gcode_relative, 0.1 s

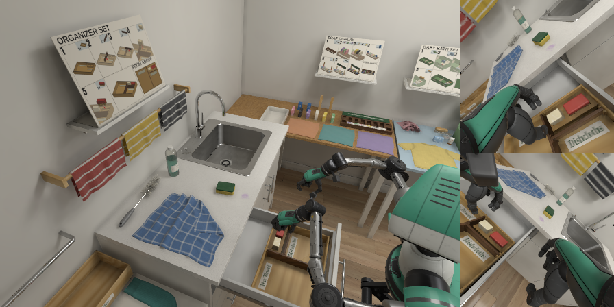R 505 -281 226, 0 1 -100, 98 19 0, 39, tips 15 9 116, 15 84 117, 6 43 74, -10 40 66, -22 39 59. L 563 -54 171, 0 0 -100, -100 -1 0, 42, tips 15 -19 125, 24 -75 125, 6 -75 125, -10 -41 66, -21 -40 59. Base. Camera 486 764 1164, 31 -74 -59, -92 -40 1

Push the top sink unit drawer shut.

T1 G91 G1 X-0.9 Y0.1 Z8.1 A0.1 B-0.2 C0.0 S40.0
T2 G91 G1 X-0.3 Y0.3 Z8.1 A0.0 B0.0 C0.0 S41.6
